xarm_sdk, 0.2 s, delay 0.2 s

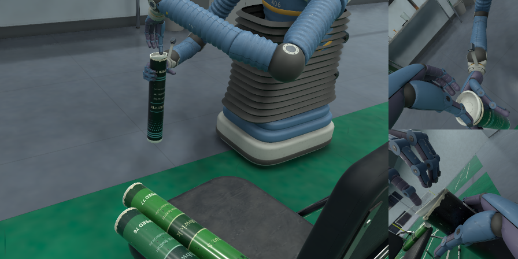R 686 -7 501, 17 98 7, 98 -17 -4, 61, tips 11 6 145, 22 84 141, 7 80 142, -9 85 137. L 699 -36 594, -6 -1 -100, 19 98 -2, 52, tips 15 -8 144, 23 -75 142, 6 -75 142, -10 -76 137. Camera 1385 1251 1080, -49 -71 -50, -84 53 7
right.set_servo_cartesian([686.4, -6.6, 500.8, -27.9, -85.6, -72.2])
right.set_gripper_position(443)
right.move_thumb(10.7, 6.2, 144.9)
right.move_index(22.5, 83.8, 141.1)
right.move_middle(6.9, 79.8, 141.8)
right.move_ring(-9.2, 85.3, 137.5)
left.set_servo_cartesian([698.5, -36.0, 593.8, -179.0, -3.6, 168.9])
left.set_gripper_position(382)
left.move_thumb(14.8, -7.9, 143.8)
left.move_index(23.4, -74.7, 141.9)
left.move_middle(6.0, -75.4, 142.2)
left.move_ring(-10.2, -75.8, 137.4)

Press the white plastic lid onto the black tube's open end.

right.set_servo_cartesian([686.5, -6.5, 500.9, -28.0, -85.7, -72.0])
right.set_gripper_position(330)
right.move_thumb(13.0, 26.0, 146.2)
right.move_index(20.8, 66.5, 139.1)
right.move_middle(6.6, 75.5, 140.7)
right.move_ring(-8.8, 81.3, 137.0)
left.set_servo_cartesian([696.7, -36.4, 593.5, -178.9, -5.5, 180.7])
left.set_gripper_position(381)
left.move_thumb(14.8, -8.6, 143.8)
left.move_ring(-11.0, -74.9, 137.6)
